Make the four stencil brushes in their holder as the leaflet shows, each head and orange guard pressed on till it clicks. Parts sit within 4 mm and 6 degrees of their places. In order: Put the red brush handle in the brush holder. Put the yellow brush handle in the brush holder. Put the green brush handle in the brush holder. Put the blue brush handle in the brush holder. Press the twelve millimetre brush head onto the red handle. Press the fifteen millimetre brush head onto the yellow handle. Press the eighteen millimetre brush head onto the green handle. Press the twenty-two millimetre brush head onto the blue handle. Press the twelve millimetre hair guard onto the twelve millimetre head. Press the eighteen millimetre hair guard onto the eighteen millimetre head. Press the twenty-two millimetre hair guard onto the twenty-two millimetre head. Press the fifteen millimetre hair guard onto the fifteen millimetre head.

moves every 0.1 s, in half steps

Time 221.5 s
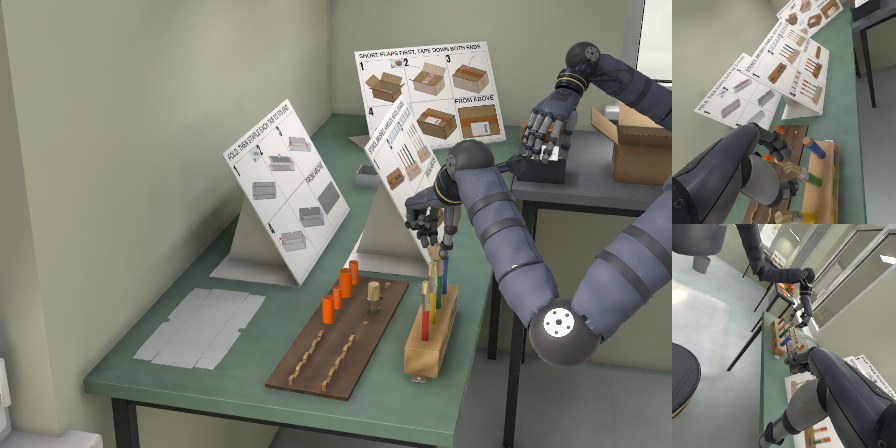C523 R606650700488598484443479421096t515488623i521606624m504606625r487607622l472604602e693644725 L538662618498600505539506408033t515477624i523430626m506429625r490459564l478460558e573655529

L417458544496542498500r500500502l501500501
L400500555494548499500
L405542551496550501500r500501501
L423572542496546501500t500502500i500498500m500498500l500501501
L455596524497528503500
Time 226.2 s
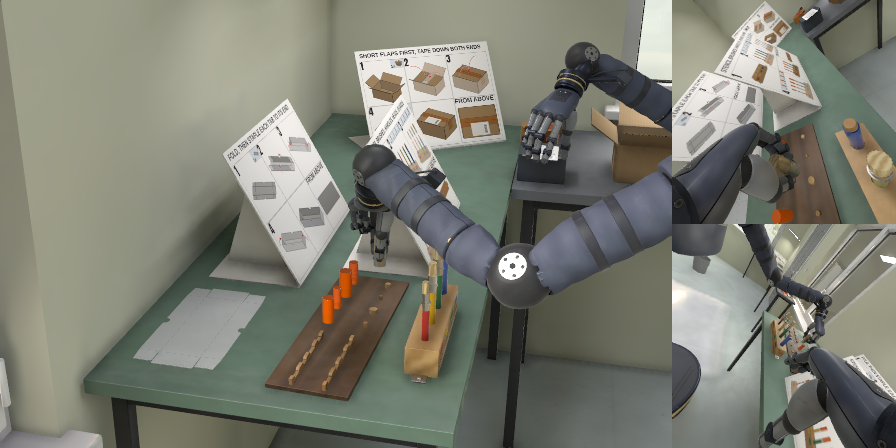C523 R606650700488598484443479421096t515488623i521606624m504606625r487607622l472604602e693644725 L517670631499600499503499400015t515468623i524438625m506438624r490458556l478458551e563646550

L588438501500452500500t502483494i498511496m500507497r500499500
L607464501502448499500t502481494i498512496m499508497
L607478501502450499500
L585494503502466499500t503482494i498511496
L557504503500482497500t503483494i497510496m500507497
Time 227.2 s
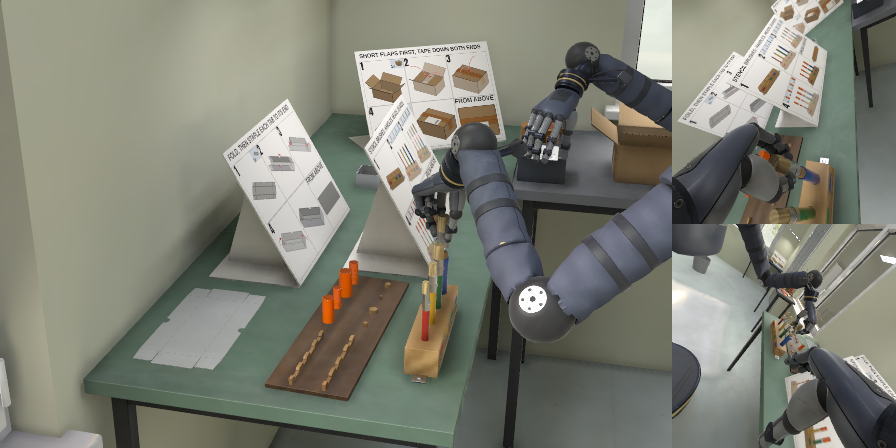C523 R606650700488598484443479421096t515488623i521606624m504606625r487607622l472604602e693644725 L544664631500600500543500410015t515468624i524438625m506439625r490457556l478458551e570656542

Lt502488497i498508498m500504499
L500502500t502487496m500504498
L502506499501500502500t502488496
L503510497503500503500t502489496i499507497
L502512499t502490497
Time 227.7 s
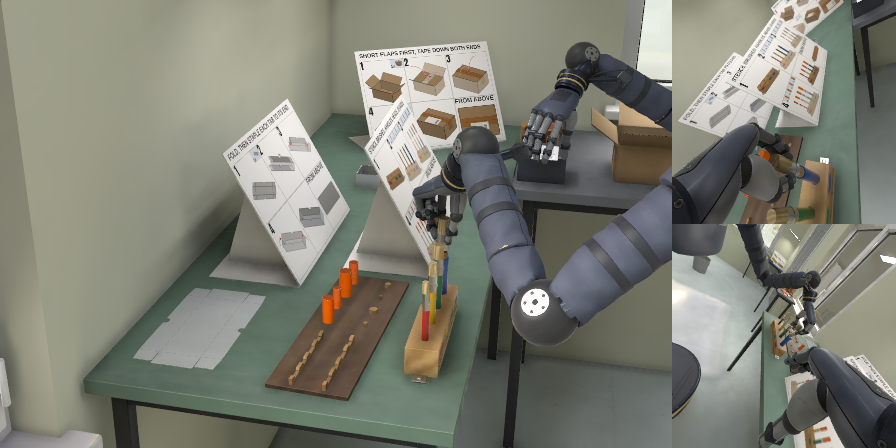C523 R606650700488598484443479421096t515488623i521606624m504606625r487607622l472604602e693644725 L544665631499600501543501410015t515468624i524438625m506438624r490457556l478458551e571657542

L501512502
L500514500t502486496i498509497m500505498
L500514500t502484495i498510497m500506498
L500514500t502483495
L502518499t502481493i498512496m499507497
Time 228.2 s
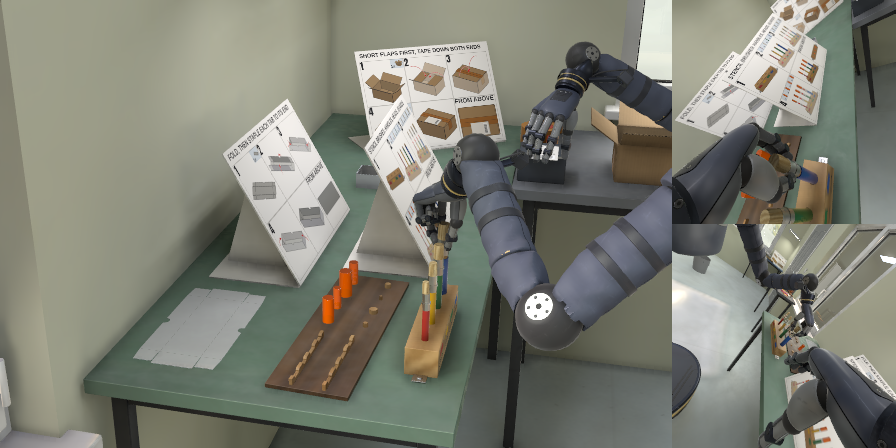C523 R606650700488598484443479421096t515488623i521606624m504606625r487607622l472604602e693644725 L544668631499600502543502410014t515468623i524438625m506439624r490457556l478458551e572658541

L500522497t502479492i498513496m499508497
L499526498t503477491i498514495m500509496
L499528498
L499526498m500510496
hold
L499516498
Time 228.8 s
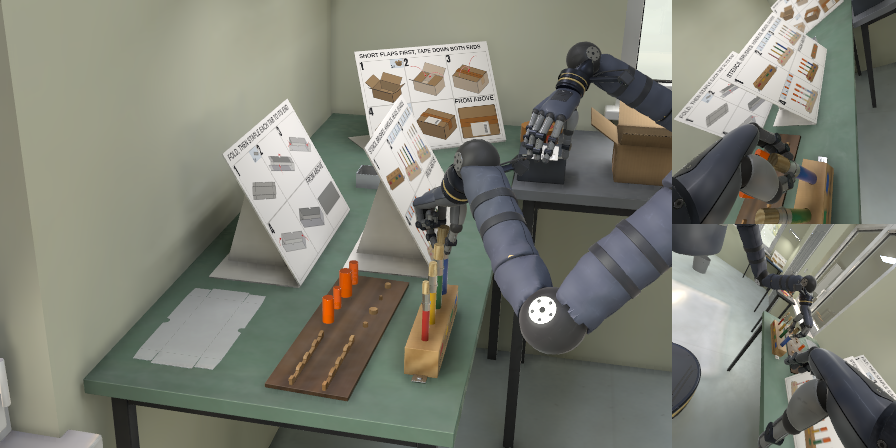C523 R607650700487598484443479421096t515488623i521606624m504606625r487607622l472604602e693644725 L544670631498600503543503410013t515467623i524439625m506439624r490457556l478458551e573659540

L499506498
L499496498t503479493i497513496m500509497
L500490500
L500486500t503483494i497511496m500507497
Lt502489496i498508497m500504498
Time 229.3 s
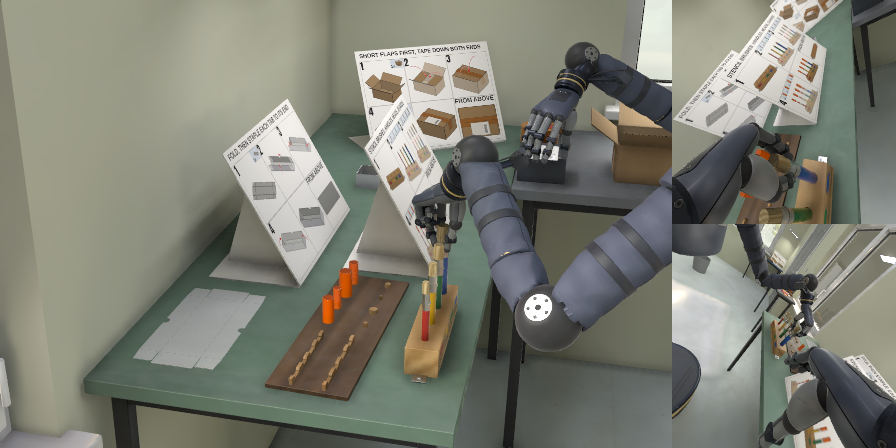C523 R606650700488598484443479421096t515488623i521606624m504606625r487607622l472604602e693644725 L544668631499600501543502410014t515467624i524438625m506439625r490457556l478458551e572658541

Lt502491497i499507498m500503499
Lt502491498i499507498
Lt502489497i499508498
L500504500t502487496m500504498
L502510499i498508497
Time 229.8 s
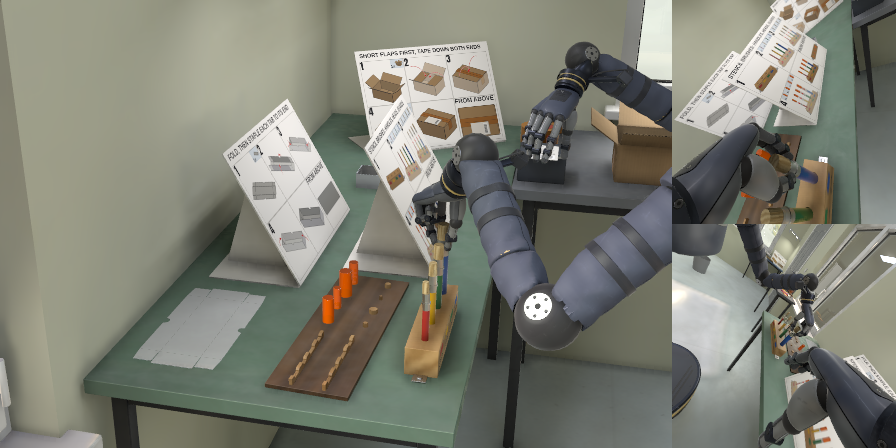C523 R606650700488598484443479421096t515488623i521606624m504606625r487607622l472604602e693644725 L544668631499600501543502410015t515468624i524438625m506438625r490457556l478458551e572658541

L502510499t502488496
hold
Lt501494499i499504499m500502500
Lt500500501i501500500m500500501
L500500500t500501500i500499500m500498500
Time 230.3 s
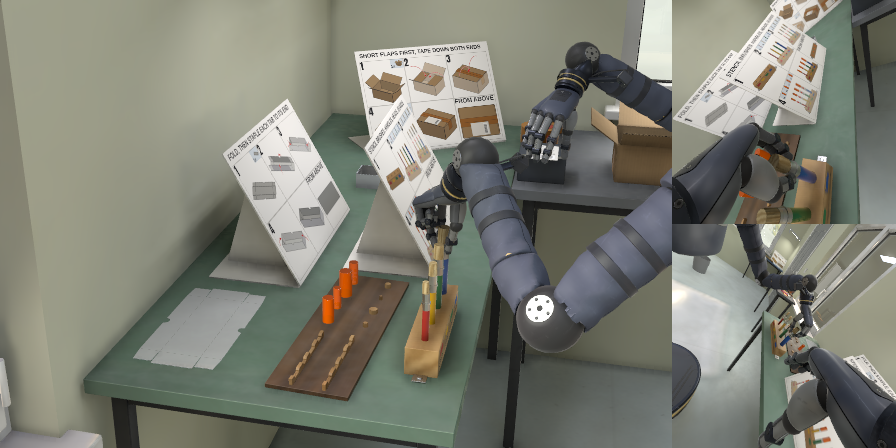C523 R606650700488598484443479421096t515488623i521606624m504606625r487607622l472604602e693644725 L544669631499600501543502410016t515469624i524438625m506438625r490457556l478458551e572658540

Lt500502499i500497500m500497499
Lt500503499i500496500m500496499
Lt500503500m500497500
Li500497500r500501502l500501501
Lt500502501m500498501r500502504l501502505
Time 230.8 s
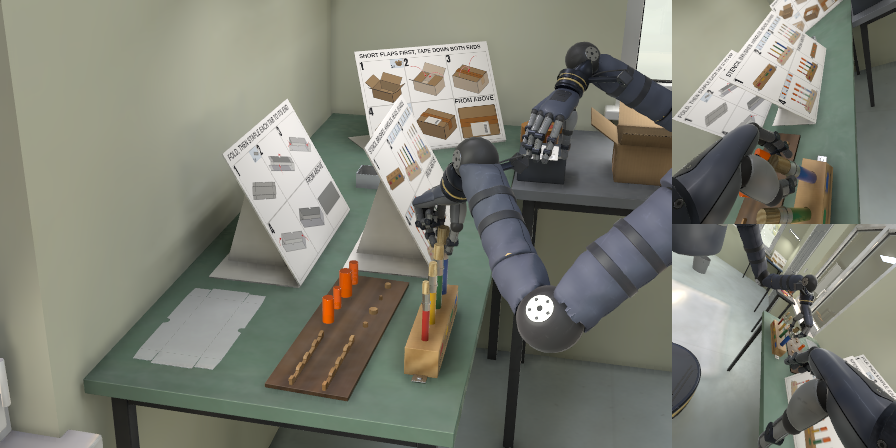C523 R606650700488598484443479421096t515488623i521606624m504606625r487607622l472604602e693644725 L544669631499600501543502410024t515473624i524433625m506434624r490457556l478458551e572658540

L500488500t500507501i500494500m500493501r500501503l500501504
L500466500r500501506l501502504
L492440499t500505500i500496500l500501504
L478420502r500501505l501501504
L453444505r500500502
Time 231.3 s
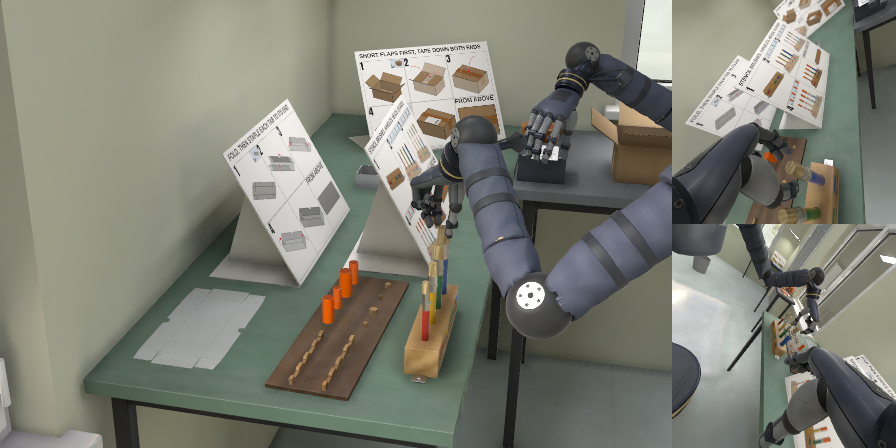C523 R606650700488598484443479421096t515488623i521606624m504606625r487607622l472604602e693644725 L542658631499600502543502410037t515479624i524427625m506427625r490459564l478461558e568653544

L421504507r500500502
L404554508499500498500l500500501
L402574510
L405578510t500496500i499502500m500502500
L407580509t502483496i499509498m500508497r500500498l500499499
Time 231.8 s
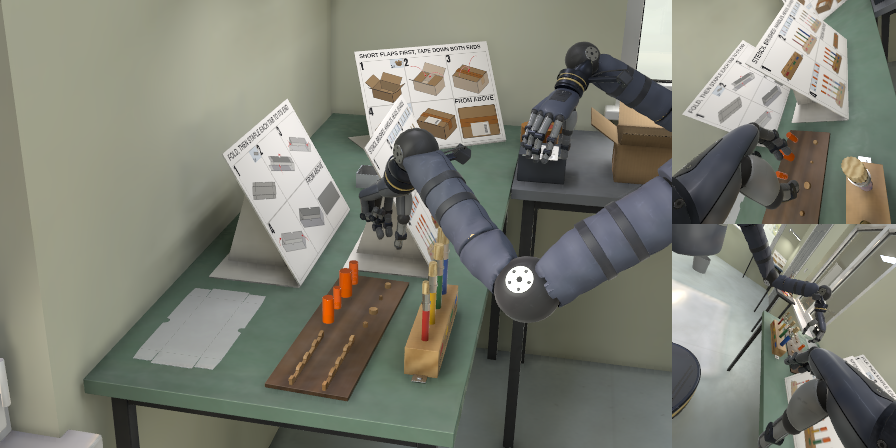C523 R606650700488598484443480421096t515488623i521606624m504606625r487607622l472604602e693644725 L518669634500600501543500410036t515479624i524427625m506427625r490459566l479461560e565650548

L409578509t500497500i500502500m500502500r500501500l501500500
L414576508t501485496i499508498m500508498r500500499l500500499
L427566505498498501500t499506502i500499501m500499502r500500501l500500501
L448552503t500494499i500504500m500504500r500500499l500500499
L471534503t499509502i501497501m500497501r500500501l500500501
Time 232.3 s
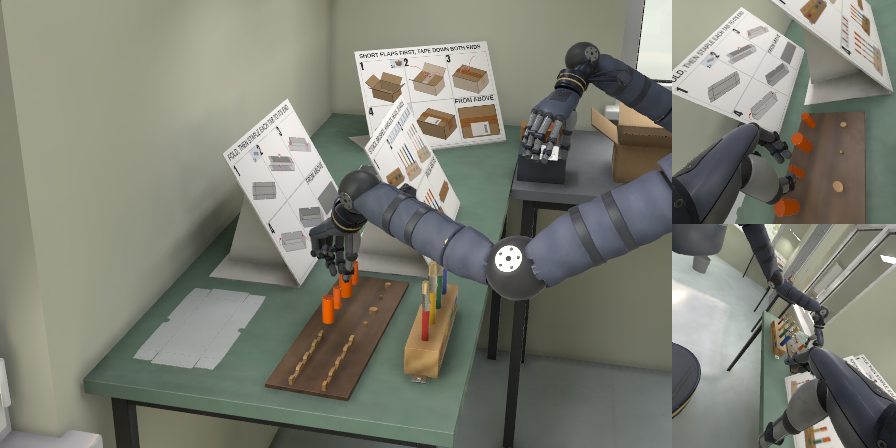C523 R606650700488598484443480421096t515488623i521606624m504606625r487607622l472604602e693644725 L499686635501600500543499410020t515468623i523434625m506434625r490460565l478461559e563647559

L488516502
hold
hold
hold
L500520500501502502500
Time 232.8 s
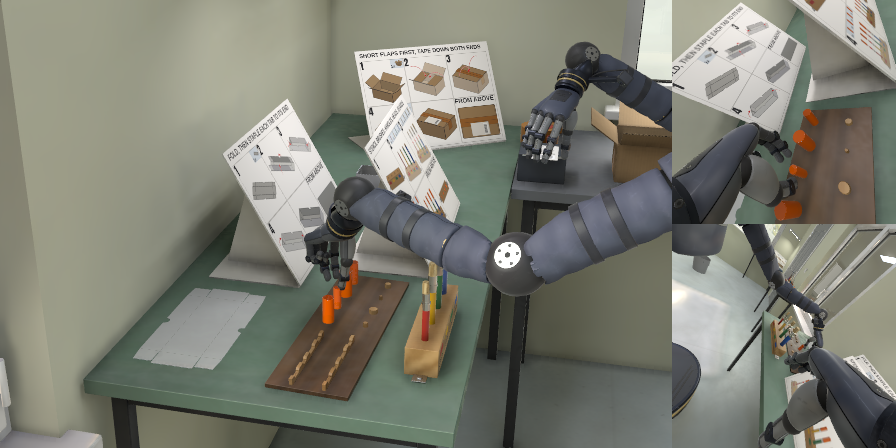C523 R606650700488598484443479421096t515488623i521606624m504606625r487607622l472604602e693644725 L496689636500600500544500410028t515475624i524432625m506431625r490460566l478461560e563646560

L502538499
L503540500
L500532500
L500518500
hold
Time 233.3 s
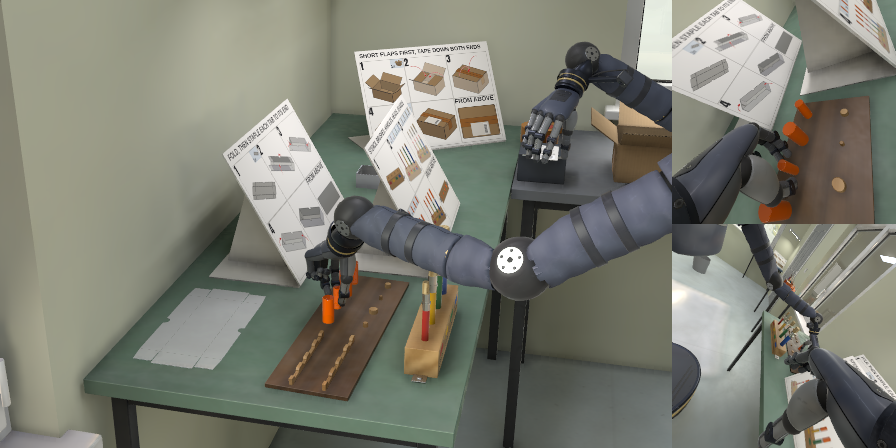C523 R606650700488598484443479421096t515488623i521606624m504606625r487607622l472604602e693644725 L496697636500600500543500410028t515475624i524432625m506431625r490460566l478461560e565649562

hold
Lt500496500i500503500m500504500
Lt500489500i500510500m500511500
Lt501490498i499504499m500504499r500500499l501500499
Lt500499500i500502500m500502500r500500501l501500500
Lt500498500i500504500m500503500r500500501
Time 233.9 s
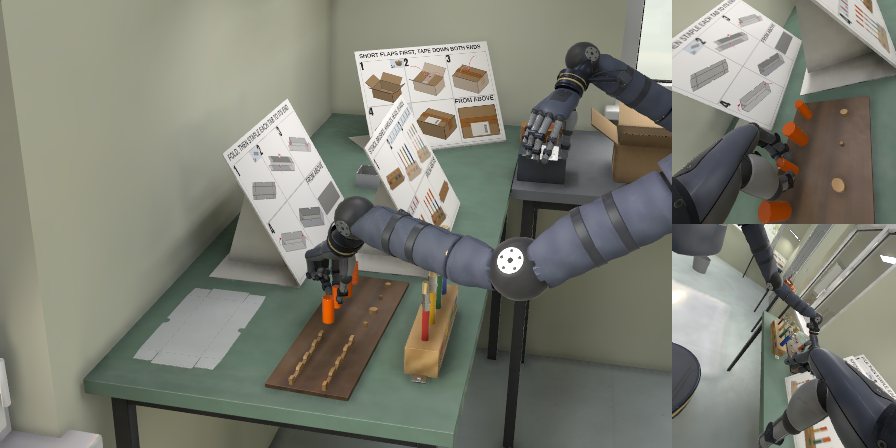C523 R606650700488598484443479421096t515488623i521606624m504606625r487607622l472604602e693644725 L497697636500600500543501410013t515466623i523438625m506438625r490460566l479461559e565649562

Lt501488496i499508498m499508497r500500499l500500499
Lt500500501i500502500m500502500r500500499l500499500
Lt501495499i499503499m500502499
Lt502481493i498510497m500509497r500500498l500500498
Lt505467483i497517493m499515492r500500497l500500497
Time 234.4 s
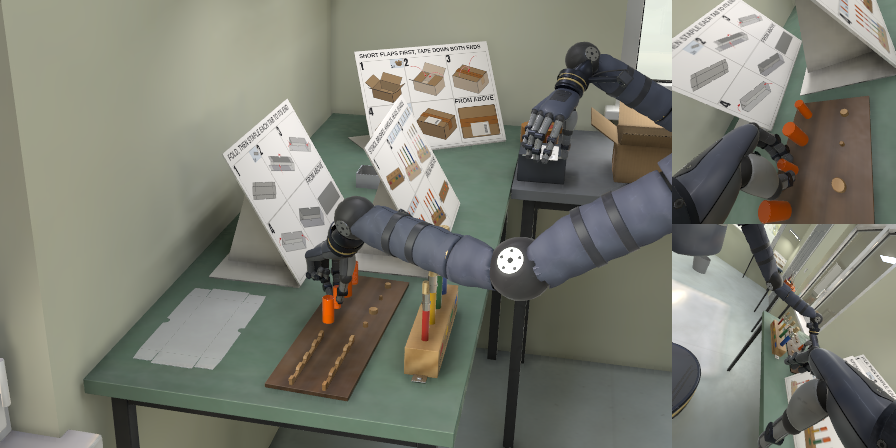C523 R606650700488598484443479421096t515488623i521606624m504606625r487607622l472604602e693644725 L497697636500600500543501410009t515465624i523441625m506441624r490460565l479460559e565649562

Lt504470485m499514493
Lt504473488r500500497l501499498
Lt503477490i497516494m499513494r500500497l501499498
Lt503479491i497514494m499512494l501499498
Lt503482493i498512496m500510496r500500497l500500498
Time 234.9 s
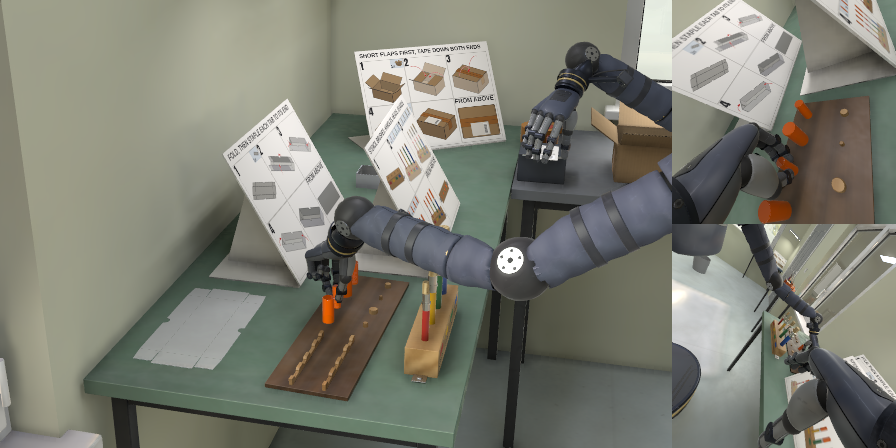C523 R606650700488598484443479421096t515488623i521606624m504606625r487607622l472604602e693644725 L497697636500600500543501410005t514462623i524441625m505443624r490460560l479459555e565649562

L500498500t502486495i498510497m501507497l500500498
L500484500t502487495i499509497m500506497r500499497l500500498
L502468499t502489496i498508497m500505497l500499498
L505450491t502490497i499507498m500505498
L515436480i498507497r499499499l500499499
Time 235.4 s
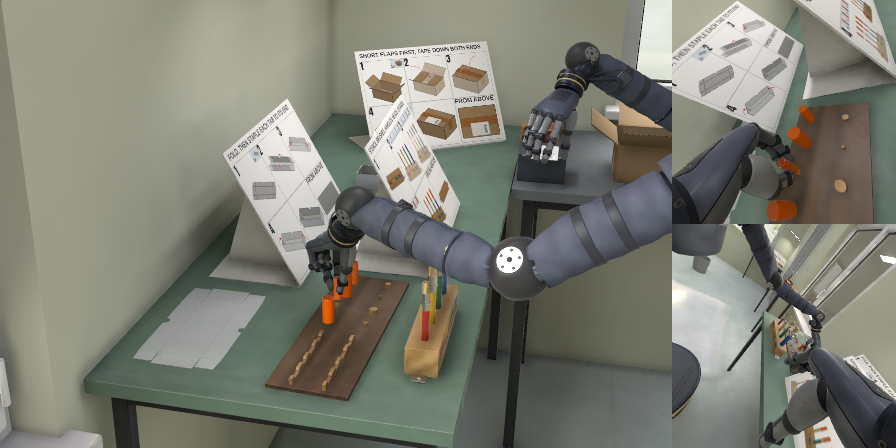C523 R606650700488598484443479421096t515488623i521606624m504606625r487607622l472604602e693644725 L497691635499600501543501410007t515464623i524441625m506443624r490459557l479459552e564648559

L531428459t502487496i498509497
L545428438i498508497r500499499l500500499
L555436425t502487496r500498499
L560448418t501488496
L563454416
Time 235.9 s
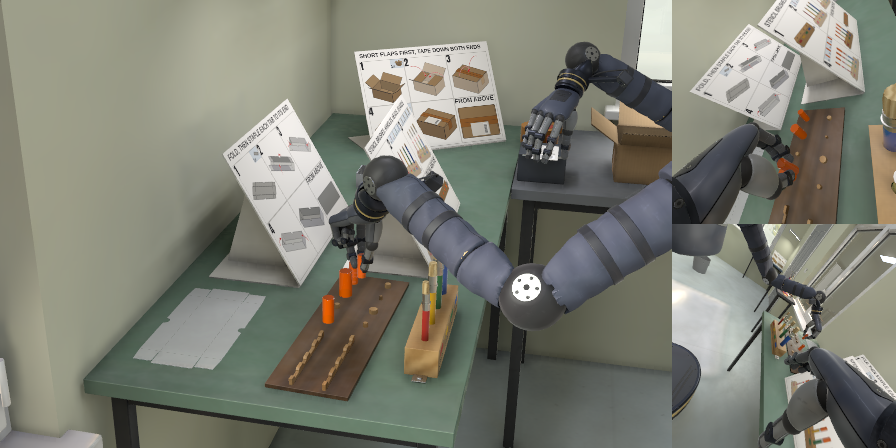C523 R606650700488598484443479421096t515488623i521606624m504606625r487607622l472604602e693644725 L509673619498600501543501410007t515464624i524442625m507443625r490457556l478458551e566651539

L566456416t501490497i499507498m499504498
L564456414499500496500
L564456414
L561458417i498506498
L556466423t502491497
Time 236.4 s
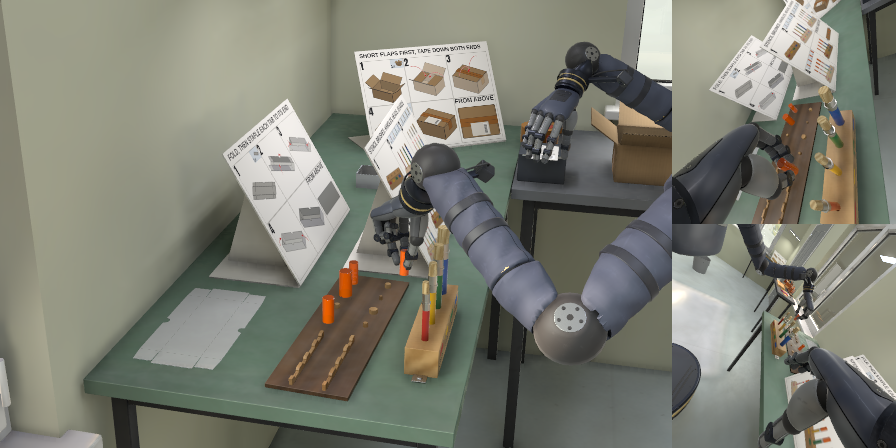C523 R606650700488598483443479421096t515488623i521606624m504606625r487607622l472604602e693644725 L526661596499600501543501410007t514464624i524442625m506443625r490457556l478458551e574650516

L543478442m500503499
L529492463
L515500483i499506498
L503500495
hold
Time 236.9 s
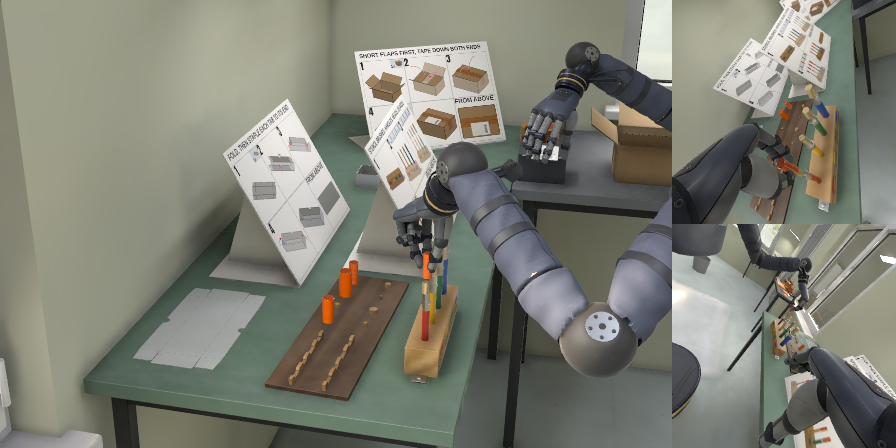C523 R606650700488598484443479421096t515488623i521606624m504606625r487607622l472604602e693644725 L533658588500600500543500410007t514464624i523442625m506442625r490457556l478458551e579647506

hold
L499504498507500499500
L497508497513500500500
L499510496
L502510499
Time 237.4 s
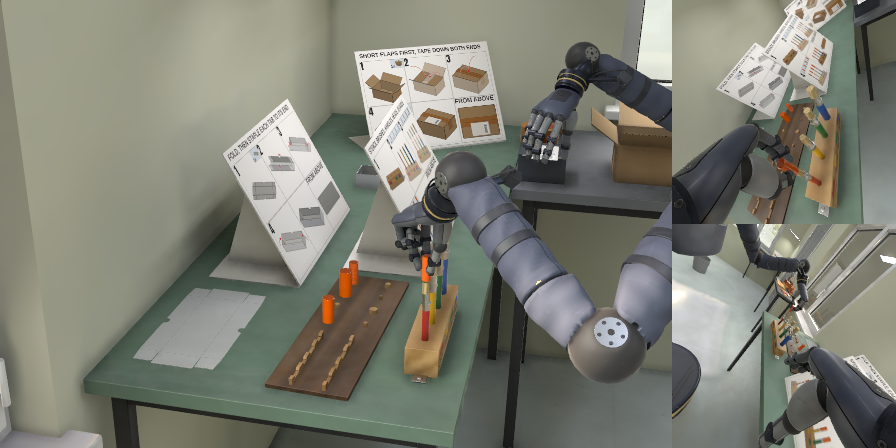C523 R606650700488598484443479421096t515488623i521606624m504606625r487607622l472604602e693644725 L533659587500600506543505410007t514464624i523442625m506442625r490457556l478458551e582649505

L501512502
L498514501
L500522500
L502532499t501489497i499506498
L503542497t501487496i499507498m500504499
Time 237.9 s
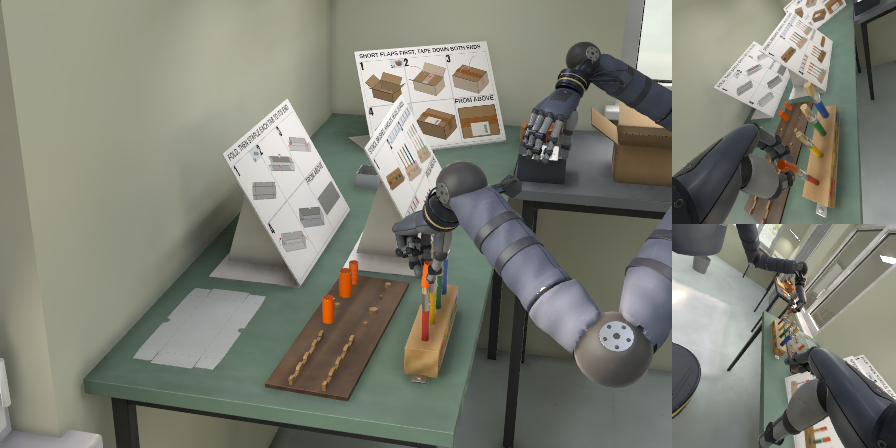C523 R606650700488598484443479421096t515488623i521606624m504606625r487607622l472604602e693644725 L533664587500600506543505410007t514464624i524442625m506443625r490457556l478458551e584650504

L499536498502500499500t501491497i499506498m500503499
L500520500t501498499i499502499m500501499
Lt501502500i499500499m500500499
Lt501503501i500498500m500498500
Lt501503500i500498500m500498500
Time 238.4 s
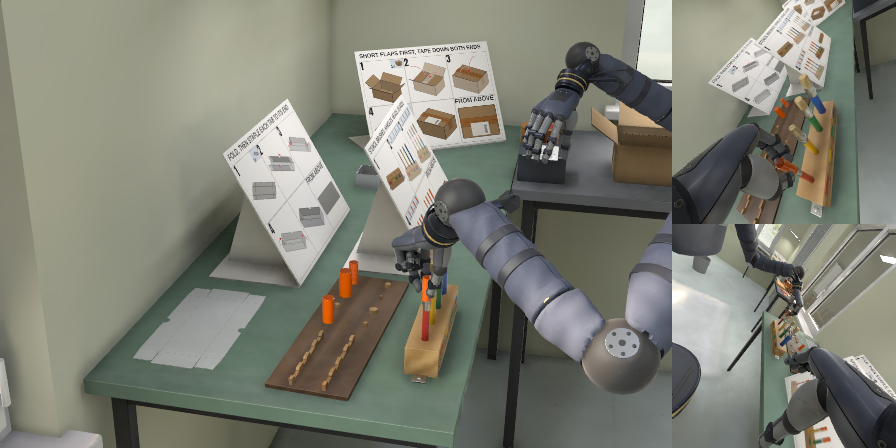C523 R606650700488598484443479421096t515488623i521606624m504606625r487607622l472604602e693644725 L533669587501600507543506410010t514466624i523440625m506442625r490457556l478458551e586652503

Lt500502500m500498500
hold
L502500499i500499500m500498500r500502504l500501504
L500498500t500504500i500496500m500495500l500501503
L500486500496500501500m501495500r500502507l501502506
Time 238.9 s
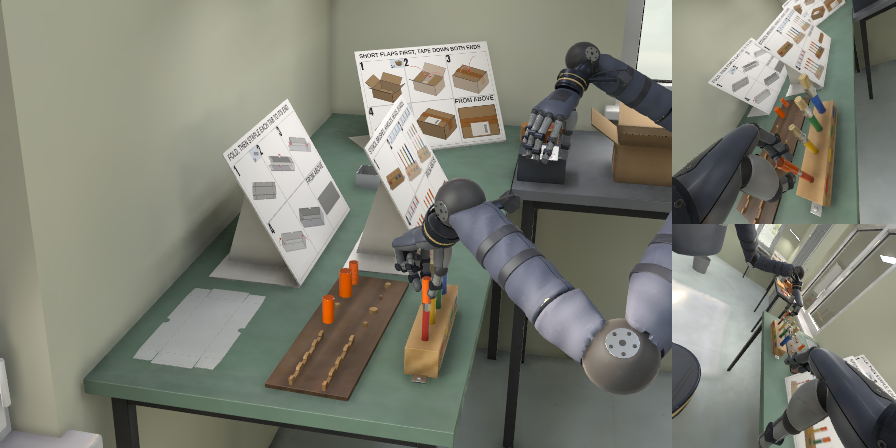C523 R606650700488598484443479421096t515488623i521606624m504606625r487607622l472604602e693644725 L533669587501600506543506410016t514468624i524438625m506438625r490459559l478459554e586652503

L501472502493500501500r500500504l500501503
L501464502491500502500r500500504l500500503
L501464502493500501500r500500502l500500502
L501476502494500499500r500500502
Lr500500502
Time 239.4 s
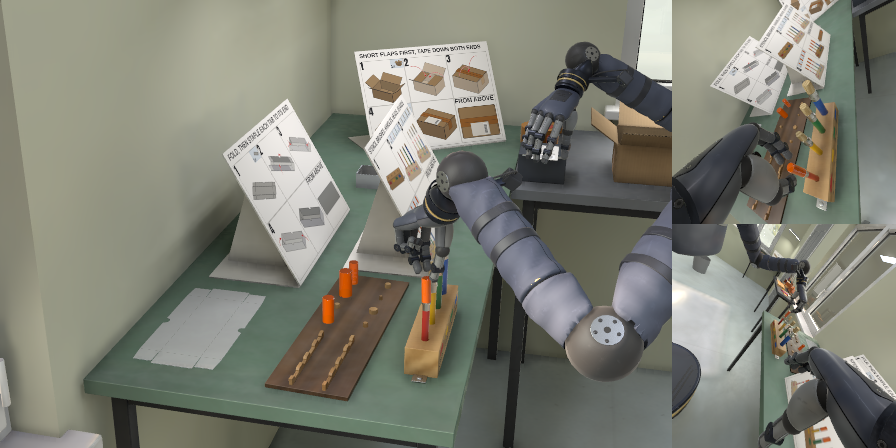C523 R606650700488598484443479421096t515488623i521606624m504606625r487607622l472604602e693644725 L534661587500600500543500410022t514471624i524435625m507435625r490459564l478461558e581648506

Ll501500501
Lr500501501
Lt501497501i500505500m500504501l501500501
hold
Lt500496500i500505500m500505500
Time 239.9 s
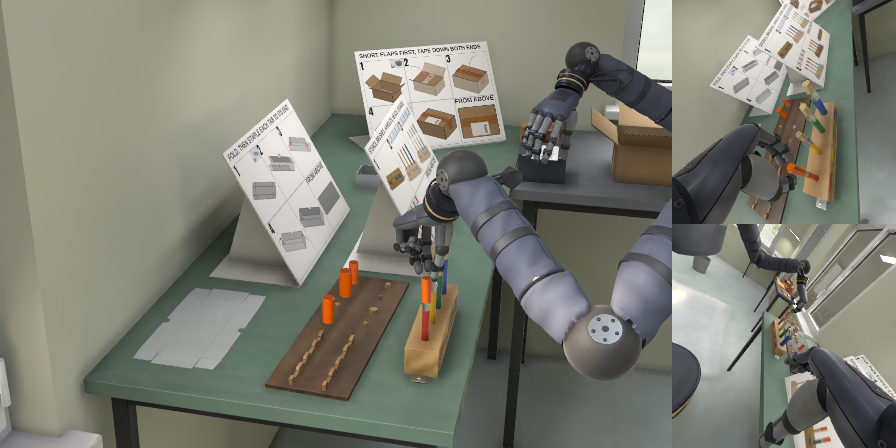C523 R606650700488598484443479421096t515488623i521606624m504606625r487607622l472604602e693644725 L534661587500600500543500410016t515469625i524439625m507438626r490460566l479461559e581648506

Lt500495500i500505500m500506500
Lt500495500i500505500m500506500
Lt500496500m500504500
Lt500497499i500502499m500502499
Lt501490497i499505498m499505497r500500498l500500499
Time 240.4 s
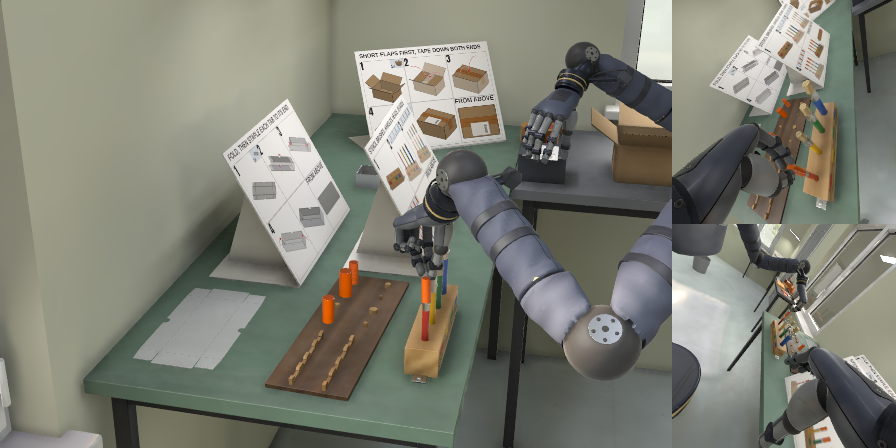C523 R606650700488598484443479421096t515488623i521606624m504606625r487607622l472604602e693644725 L534661587500600500543500410004t515464624i524444625m507444625r490460566l479461559e581648506

L500506500t500499500i500499500m499500500r500500501l500501500
L500514500i500499501m500499501r500500501
L500520500r500500501l500500501
L502524499
L500528497i501498501
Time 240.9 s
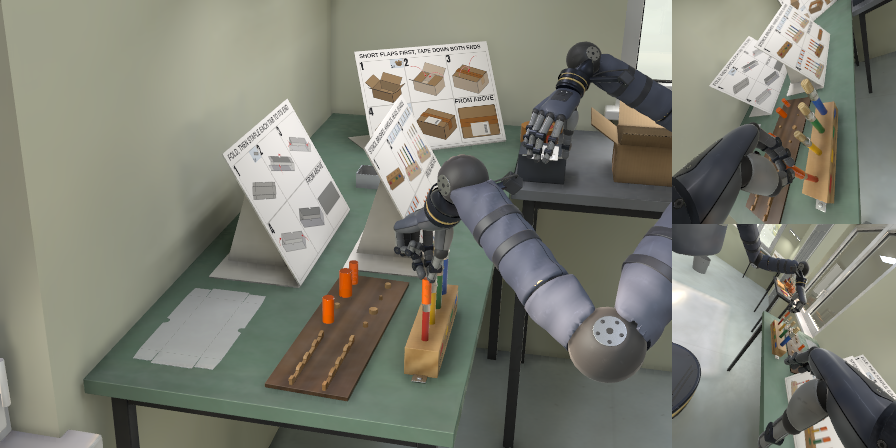C523 R607650700487598484443479421096t515488623i521606624m504606625r487607622l472604602e693644725 L534663588499600501543501410000t515462624i523447624m506447624r490460566l479461560e582649505

Li501496501m501497501
L499516496i501495502m501496502
L499500496i501494502m501495502
L499490496i501494502m500495502
L499490498
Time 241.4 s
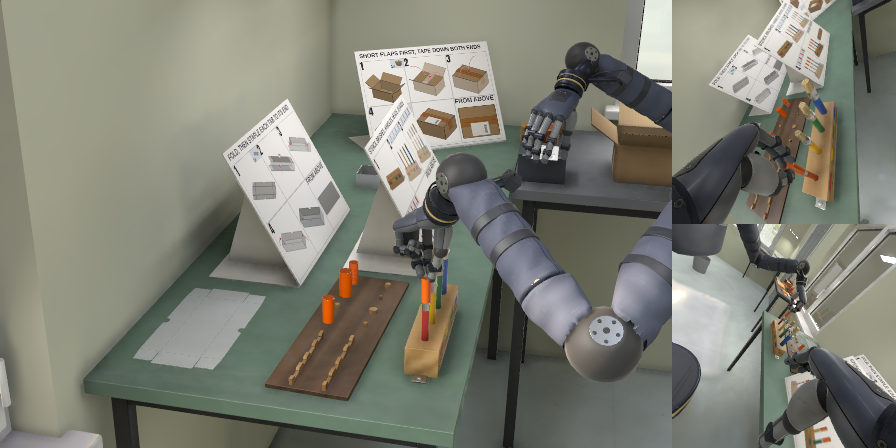C523 R606650700488598484443480421096t515488623i521606624m504606625r487607622l472604602e693644725 L533662587500600500543500410005t515462624i524442626m507442626r490460566l479461560e581648505

Lt500508500i500492500m499493500
L501496502i500494499
Li500496499
Lm500499500
hold
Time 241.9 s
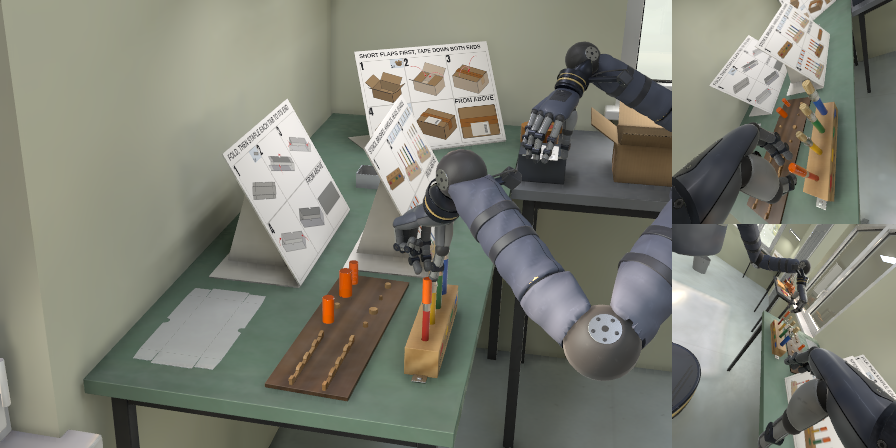C523 R606650700488598484443479421096t515488623i521606624m504606625r487607622l472604602e693644725 L533661587500600500543500410019t515470624i524436625m506436626r490460566l479461560e581648506

hold
L500508500t500502500i500498500m500498500
L500524500
L500536500
L500536500
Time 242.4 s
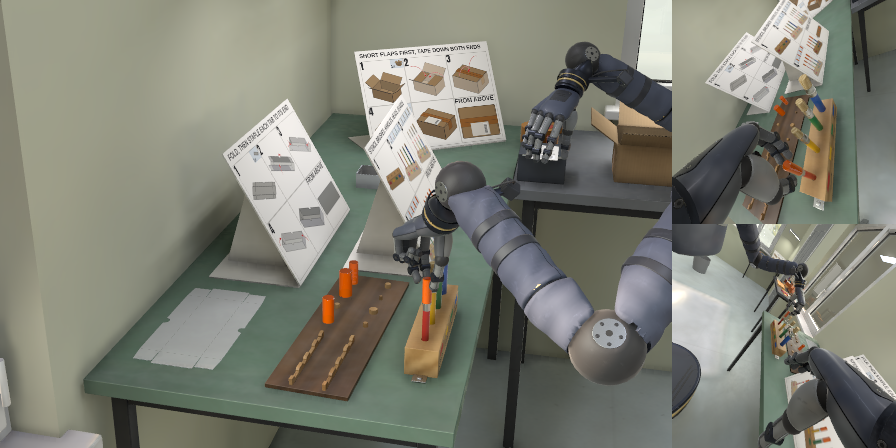C523 R606650700488598484443479421096t515488623i521606624m504606625r487607622l472604602e693644725 L533665587500600500543500410022t515472624i524434625m506434626r490460566l479461560e582650505

L501528502
hold
L500504500
hold
Lt500495500i500504500m500506499
hold
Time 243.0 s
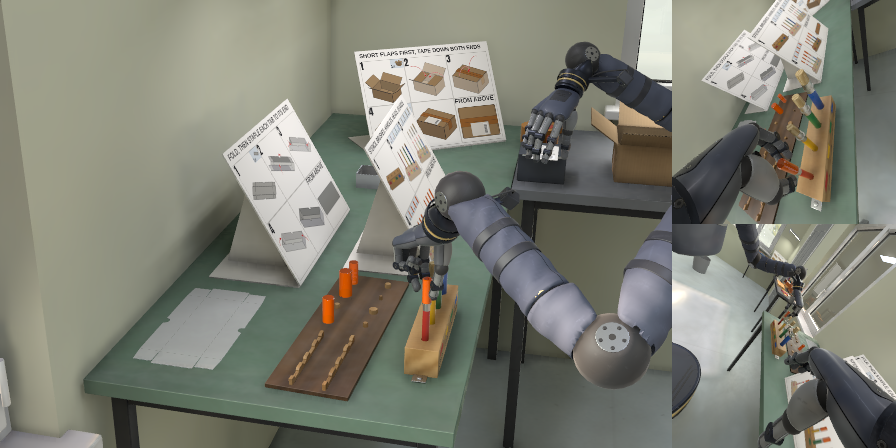C523 R606650700488598484443479421096t515488623i521606624m504606625r487607622l472604602e693644725 L533669587500600500543500410021t515471624i524435625m506435625r490460566l479461560e584651505

Li500504500m500505500
Lt500496500i500505500m500504500
Li499501500m500501500
Lt501485495i498507498m500507497r500500498l500500498
Lt503474489i498512495m499512494r500500497l501500497
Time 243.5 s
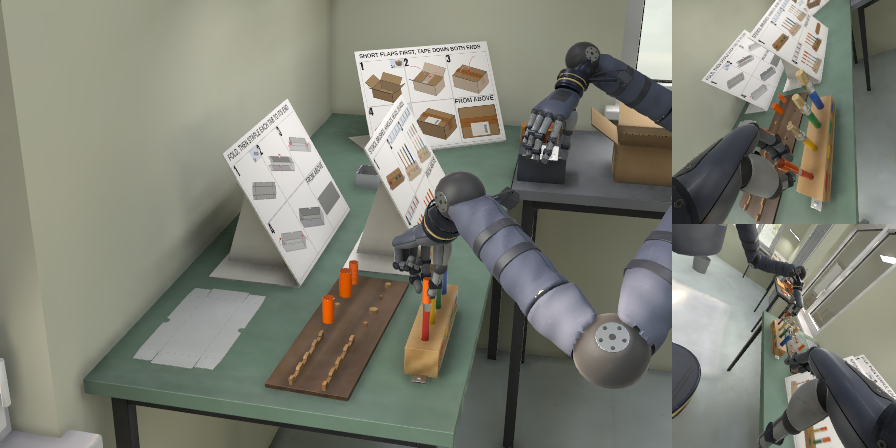C523 R606650700488598484443479421096t515488623i521606624m504606625r487607622l472604602e693644725 L533669587500600500543500410009t515465624i523440625m506441625r490460566l479461559e584651505

Lt503475489i498513495r500500497
L500496500t502481492m500510495r500500497l501499497
L500490500m500509496r500500497
L500490500t502482493m500508496r500500497l500500498
Lt502483494i498511496r500500497l500500498
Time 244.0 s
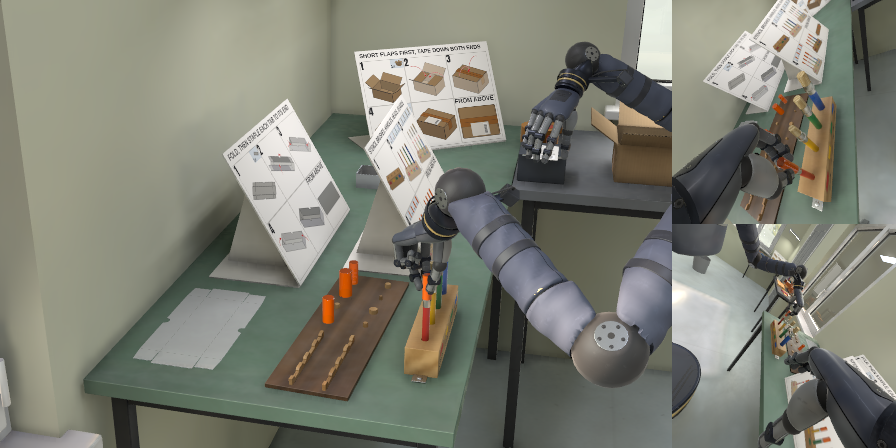C523 R606650700488598484443479421096t515488623i521606624m504606625r487607622l472604602e693644725 L533668587500600500543500410005t515462623i524440625m505444624r490460561l479460555e583650505

Lt502484494m500507497l500500498
Lt502485494i498510496m500506497r500499497l500499498
Lt502486495i498509497l500499498
L500502500t501488496m500505498
L500510500r499499499l500499499
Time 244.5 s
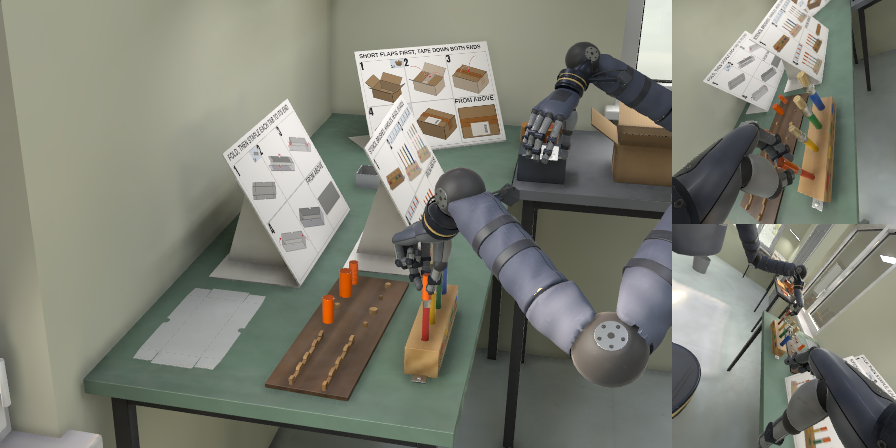C523 R606650700488598484443479421096t515488623i521606624m504606625r487607622l472604602e693644725 L533668587500600500543500410006t515463623i524441625m505443624r490459557l479459552e583650505

L500512500l500499499
L502508499
Lt501493498i499504499m500503499
Lt501500500i500499500m500501500r501500500l500501500
Lt500501500i500498500m500498500
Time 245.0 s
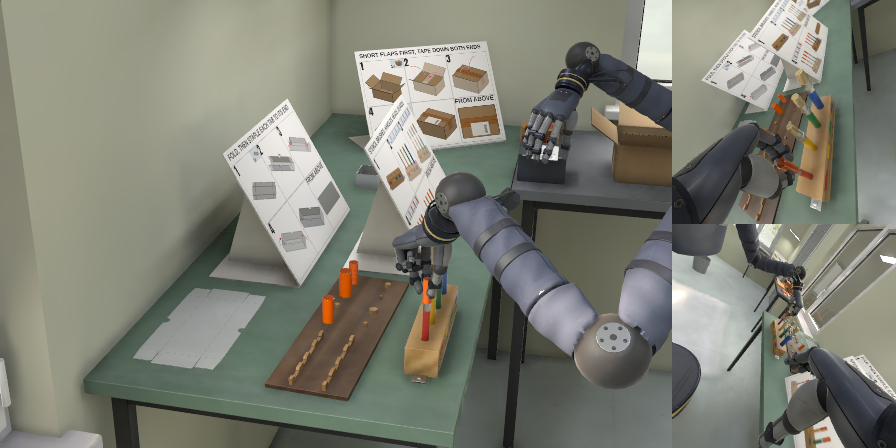C523 R606650700488598484443479421096t515488623i521606624m504606625r487607622l472604602e693644725 L534669587500600500543500410008t515464624i524440625m505443625r490459557l478459551e584651505

Lt500503500i500497500m500497500
Lt500503500i500496500m500496500
Lt500503500i500497500
Lt500503500i500499500m500497500r499501502l501500501
Lt500503500m500497500r500503503l501501505
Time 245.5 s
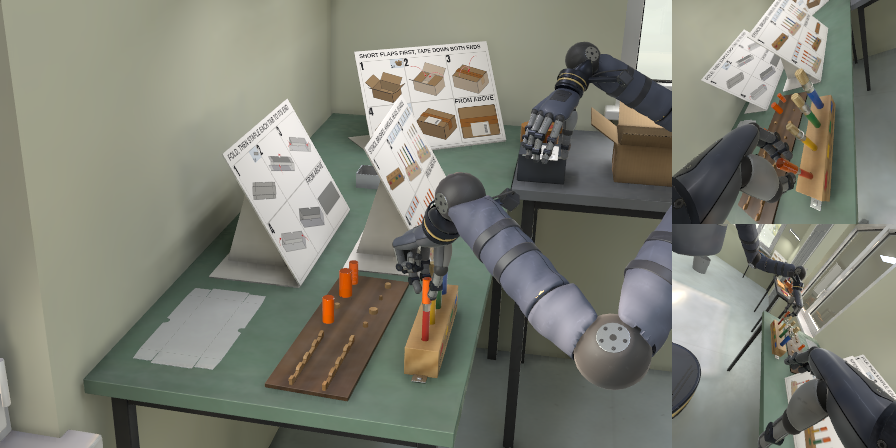C523 R606650700488598484443479421096t515488623i521606624m504606625r487607622l472604602e693644725 L534670587500600500543500410017t515469624i524436625m505438625r490459558l478459552e584651505

L498488501t500507500i500496500m501493500r500501506
L498466501i500495500r500500504l500501503
L489448512r500500503l500500502
L466442530r500500502l500500502
L442466549r500500502
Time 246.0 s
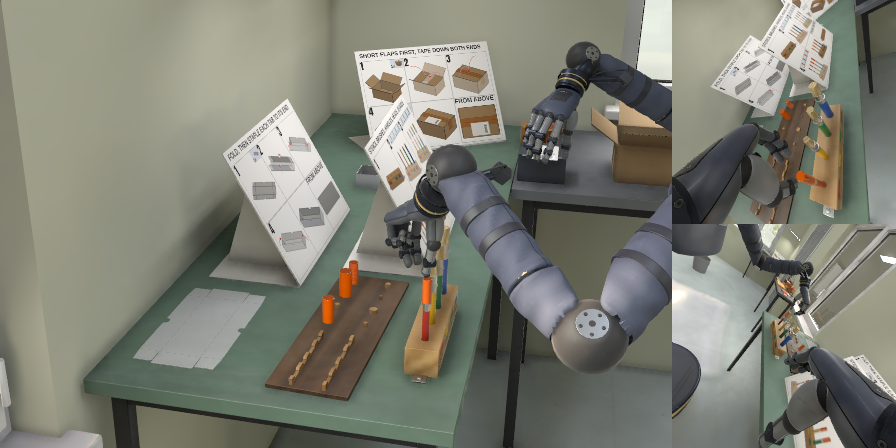C523 R606650700488598484443479421096t515488623i521606624m504606625r487607622l472604602e693644725 L528659592500600500543500410028t514475624i524431625m506432625r491461564l479460557e577648510

L425508563l500500502
L420542570r500500502
L420554570
L420558570t501503500i500497500m500497500r500499501l501501501
L419560568
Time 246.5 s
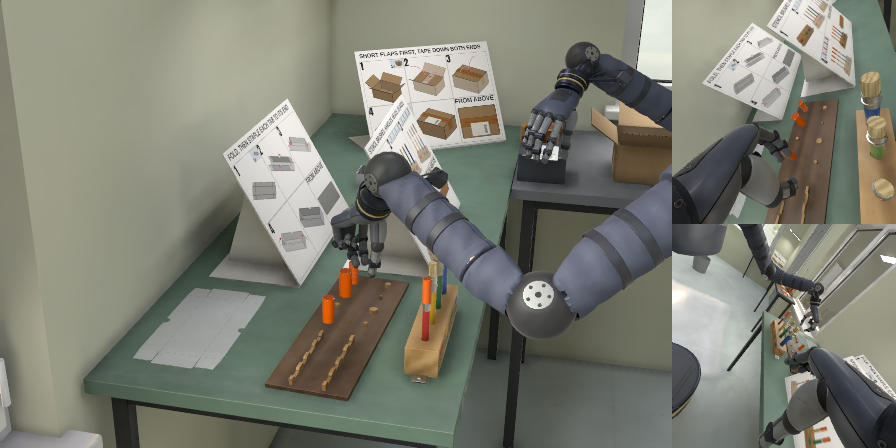C523 R606650700488598484443480421096t515488623i521606624m504606625r487607622l472604602e693644725 L507671610501600499543499410031t515476624i524430625m506430625r491460566l479461559e567648532

L422562566
L428564561
L447562546
L470554527
L488538510503498503500
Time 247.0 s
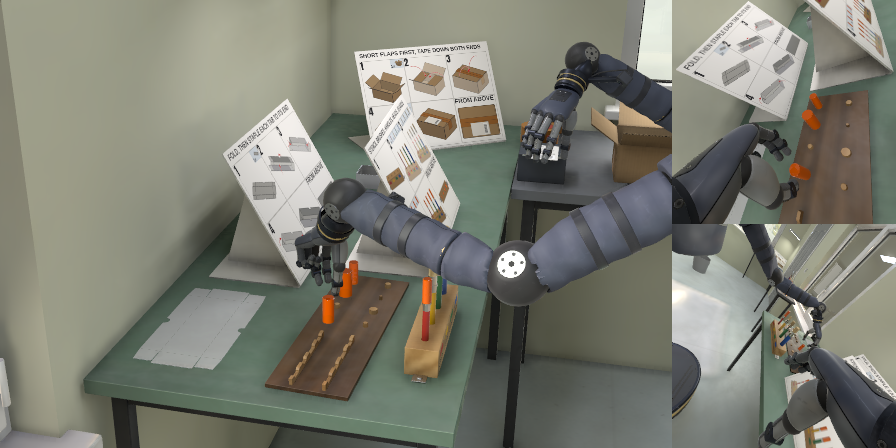C523 R606650700488598484443479421096t515488623i521606624m504606625r487607622l472604602e693644725 L493686622501600500543499410034t515478624i524428625m506429625r491460566l479461560e562646551

L496520501
hold
hold
hold
L503512500
L503526500498502501500
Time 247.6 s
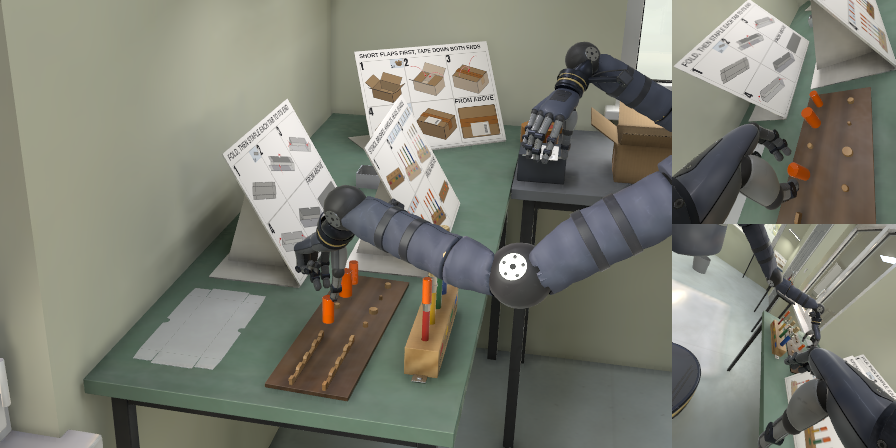C523 R606650700488598484443479421096t515488623i521606624m504606625r487607622l472604602e693644725 L493688622500600500544500410034t515478624i524428625m506429625r491460566l479461560e563647552

L503536500
L501534502
L501530502
L500522500
L502512499
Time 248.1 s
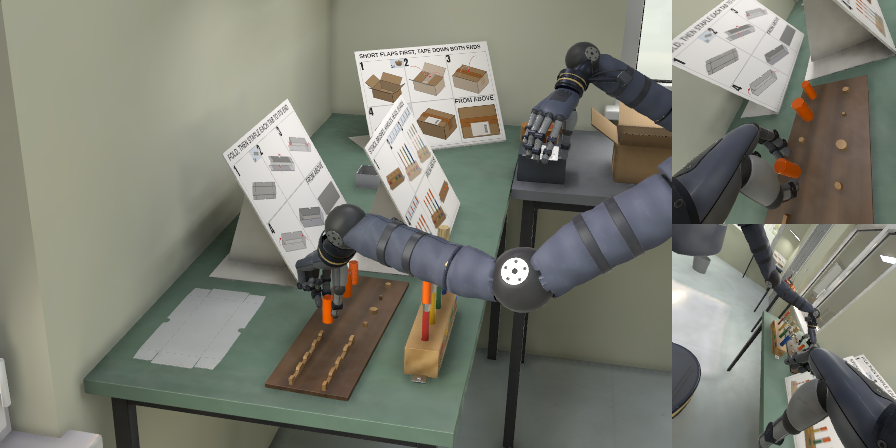C523 R606650700488598484443479421096t515488623i521606624m504606625r487607622l472604602e693644725 L493696623500600500543500410034t515478624i524428625m506429625r491460566l479461560e565649553

hold
hold
Lt500497500i500504500m500503500
Lt500489500i500511500m500511500
Li500511500
Lt500490500m500509500
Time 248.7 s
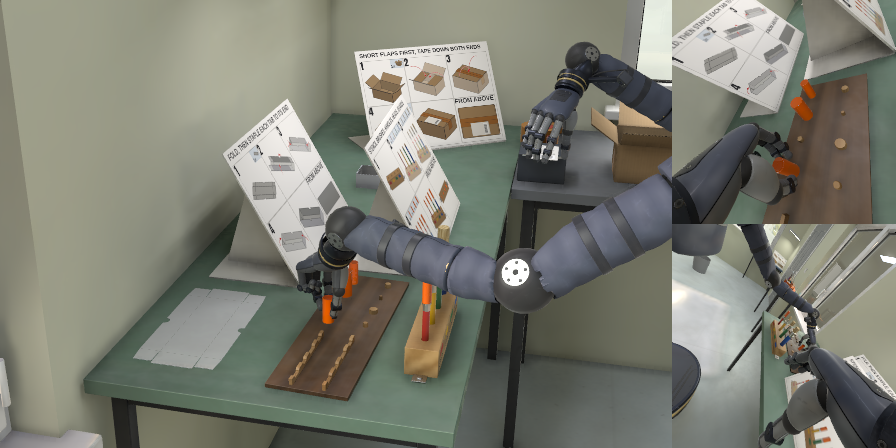C523 R606650700488598484443479421096t515488623i521606624m504606625r487607622l472604602e693644725 L493697623500600500543500410018t515470624i524437625m507437625r491460566l479461560e565650553

Lt500493498i499504499m500503499r499500499l500500499
Lt502480492i498509496m499509495r499500497l500500498
Lt504468485i497515494m499515492l500500497
Lt504468485i497516494m499516492r500500497
Lt502475490i498514495m499514494r500500497l501499497
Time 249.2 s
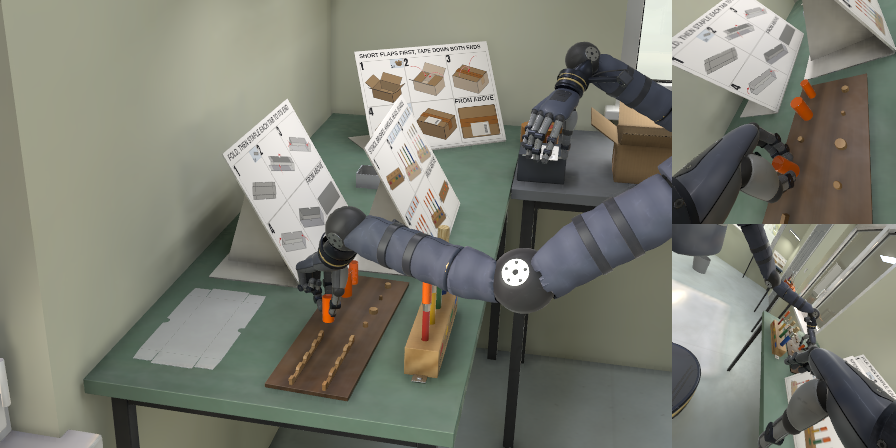C523 R606650700488598484443479421096t515488623i521606624m504606625r487607622l472604602e693644725 L493697623500600500543500410012t516466623i524439625m506438625r490460563l479461557e565650553

hold
Lr500500497l501499498
Lt502476490i497512496r500499497l500500498
hold
L500498500t501478491i497511496m501512494r500499497l500500498
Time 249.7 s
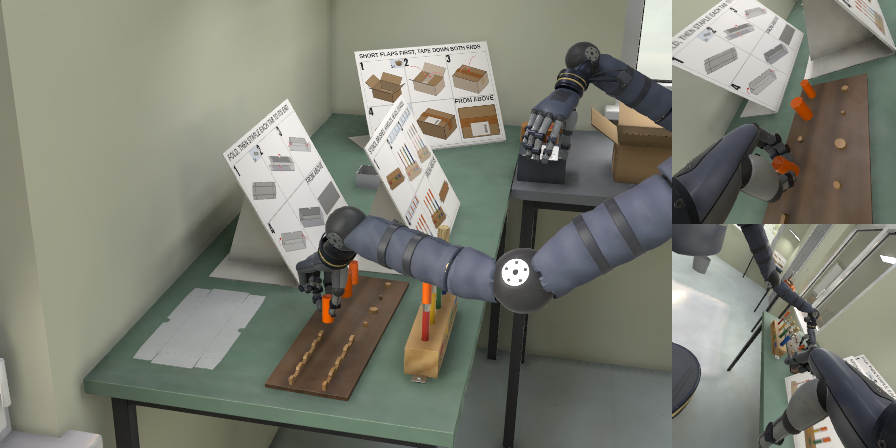C523 R606650700488598484443479421096t515488623i521606624m504606625r487607622l472604602e693644725 L493697623500600500543500410012t516466623i524440625m505439625r490459559l479460554e565650553

L503484500l500499498
L509466498t501479492r500499498
L527450496i498511496m500512495
L548438492
L569426490t501477491m499513494r500499499l500499499
